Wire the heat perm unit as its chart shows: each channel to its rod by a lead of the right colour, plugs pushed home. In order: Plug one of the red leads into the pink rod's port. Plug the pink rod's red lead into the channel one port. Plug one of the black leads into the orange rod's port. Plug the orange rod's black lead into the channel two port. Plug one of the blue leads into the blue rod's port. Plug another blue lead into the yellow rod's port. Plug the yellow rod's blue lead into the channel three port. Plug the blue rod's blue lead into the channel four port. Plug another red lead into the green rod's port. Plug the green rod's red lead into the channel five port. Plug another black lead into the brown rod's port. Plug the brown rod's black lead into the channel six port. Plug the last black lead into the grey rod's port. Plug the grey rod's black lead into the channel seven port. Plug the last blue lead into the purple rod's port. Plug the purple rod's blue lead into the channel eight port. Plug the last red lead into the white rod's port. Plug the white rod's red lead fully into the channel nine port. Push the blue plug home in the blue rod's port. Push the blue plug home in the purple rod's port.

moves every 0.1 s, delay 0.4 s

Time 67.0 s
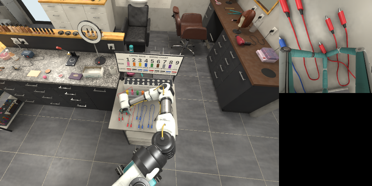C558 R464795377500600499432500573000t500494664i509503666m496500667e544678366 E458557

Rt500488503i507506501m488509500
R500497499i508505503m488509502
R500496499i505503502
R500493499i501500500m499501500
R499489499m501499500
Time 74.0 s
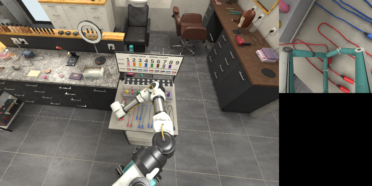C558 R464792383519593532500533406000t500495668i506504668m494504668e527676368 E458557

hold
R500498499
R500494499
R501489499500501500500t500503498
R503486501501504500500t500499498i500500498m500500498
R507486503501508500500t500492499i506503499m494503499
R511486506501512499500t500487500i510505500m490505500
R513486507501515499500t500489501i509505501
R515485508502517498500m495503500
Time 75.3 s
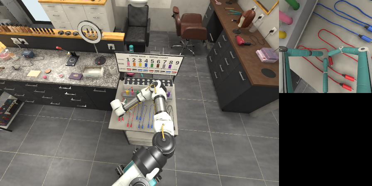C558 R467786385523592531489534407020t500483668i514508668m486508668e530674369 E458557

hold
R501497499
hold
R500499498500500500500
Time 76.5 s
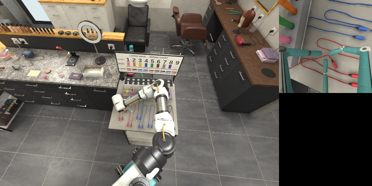C558 R472783387526594521465529411024t500482668i516509668m484509667e534671369 E458557

R493517493493500510500t500503500i497498500m502499500
R496515496496500506500t500505500i495497500m504498500
R498512497497500504500t500505500m504498500
R499507498t500505500i495497500m504497500
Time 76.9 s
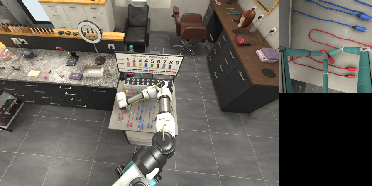C558 R467790383508599506461509408024t500482668i516509668m484509667e540673368 E458557

Rt500505500i495497500m504497500
R500500498t500505500i500500499m500501500
Rt500505500i501501499
Rt500505500m499502500
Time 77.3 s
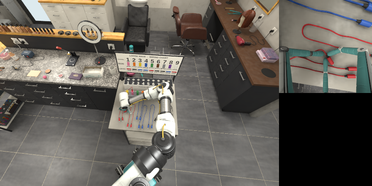C558 R465795381501600500461501408014t500487668i511506668m488507667e543676367 E458557

Rt500505500
Rt500504501
Rt500504501
Rt500500499i499499499m501499499
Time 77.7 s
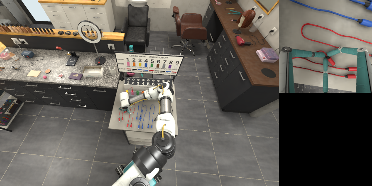C558 R464796381500600500461500408009t500494667i511506668m488507668e543676367 E458557

Rt500502498i496497498m504497498
Rt500504497i493495496m507495496
Rt500506497i492495496m508496496
hold
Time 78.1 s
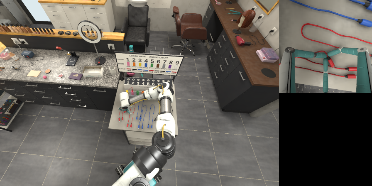C558 R464795381500600500461500408007t500499667i511508668m488507668e543676367 E458557

Ri493495496
hold
Rt500504498i494495497m504498499
Ri496496498m502499499
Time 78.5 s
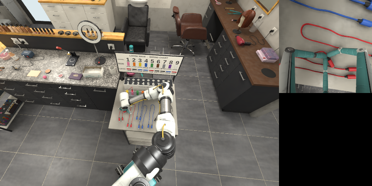C558 R465796381500600500461500408001t500499666i509507666m492504665e543677367 E458557

Rt500503499i497496499m501499500
Ri496496498m502499499
R500495499t500505497i493495496m505497497
R500484499501499500500t500509495i489492494m509495495
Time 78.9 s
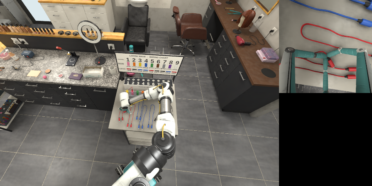C558 R465796381500600500461500408001t500499666i509507667m493504666e543677367 E458557

R499471501503498500500t500510494i488491493m510494494e507485502
R496460504508495499500
R493455508513491498500t500506497i493494496m505497497
R490455510517488497500
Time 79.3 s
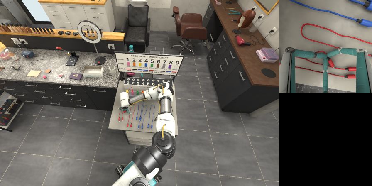C558 R465795381500600500461500408000t500499667i508507667m492504666e543676367 E458557

R490456512519487497500
R490457513520487497500
R490456514520488497500
R490456515520488496500
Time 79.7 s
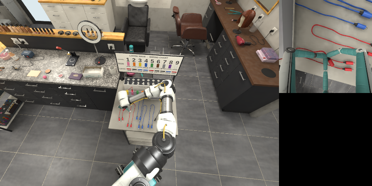C558 R463782384501599510468510406000t500500667i508506667m493504666e545671367 E458557

R491454518520488496500e498486502
R492453521520488495500m506497497
R493452525520488495500
R493450530519488494500
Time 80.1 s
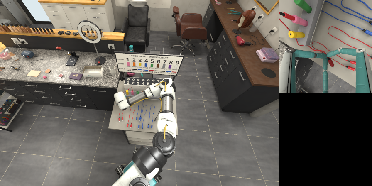C558 R460767390501595533483532407000t500500667i508506667m493504666e545667368 E458557

R494450534519489493500
R496449537519490493500
R498450538520491492500e502486500
R503452541520491492500e506486500
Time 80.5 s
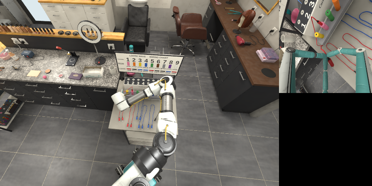C558 R457751400499584554498554416000t500500667i508506667m493504666e544662369 E458557

R509458543520491492500
R519468546519492492500
R529479548517493492500
R536490548516494492500t500507495i492493495m507496496
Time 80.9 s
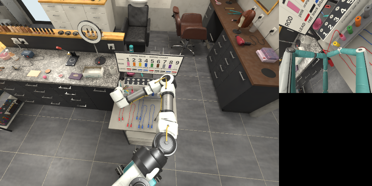C558 R456734414499571571513570430000t500500667i508506667m493504666e544658369 E458557

R537499548514495493500t500506496i493494496m506497497
R533510548511496494500
R526518549508497496500
R518525550506498497500
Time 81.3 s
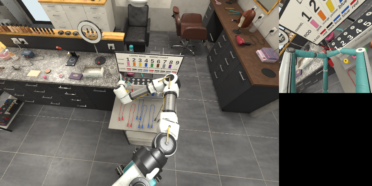C558 R462722432497554584526581448000t500500667i508506667m493504666e550655368 E458557

R512530549t500507496i492493495m507496496
R505533546503499499500t500509495i490492494m509495495
R500533540t500510494i488491493m510494494
R492533530502499500500t500511492i487490491m512493492
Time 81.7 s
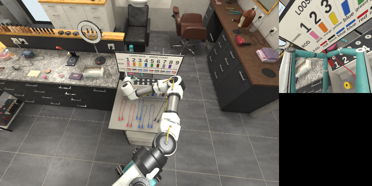C558 R473725449497544590534585459000t500500667i508506667m493504666e557658366 E458557

R486529521501499500500t500513491i485489490m514492491
R484524512
R486517507t500513491i485489490m514492491
R492510502t500511493i488490492m512493493
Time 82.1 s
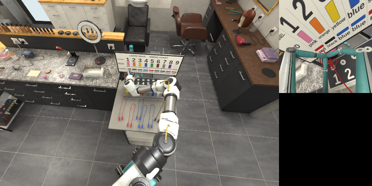C558 R475737465497541591535586462000t500500667i507506667m493504666e552663366 E458557

Rt500507496i493493496m507496496
Rt500506497i494494497m506497497
hold
Ri493494496
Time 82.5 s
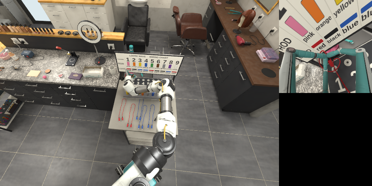C558 R470745470496541591536586463000t500501666i507506666m493504666e543668368 E458557

R499498499
hold
R497500500
R495503501
